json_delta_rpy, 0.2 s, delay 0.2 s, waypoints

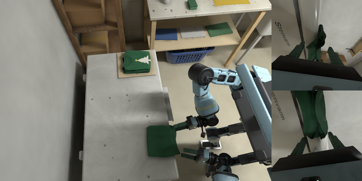R 502 -74 851, 97 11 -22, 22 5 97, 76. L 485 72 855, 95 -31 -6, 2 -14 99, 79. Base. Camera 744 237 1940, -2 -48 -88, -100 9 -3

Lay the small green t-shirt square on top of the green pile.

{"right": {"position": {"x": 18.7, "y": 1.9, "z": 0.1}, "rotation": {"roll": 0.0, "pitch": 0.0, "yaw": -0.1}}, "left": {"position": {"x": 18.7, "y": -6.7, "z": -1.2}, "rotation": {"roll": 0.0, "pitch": -0.1, "yaw": -0.1}}, "base": {"forward": -0.2, "left": 0.0, "turn_left": 0.0}}
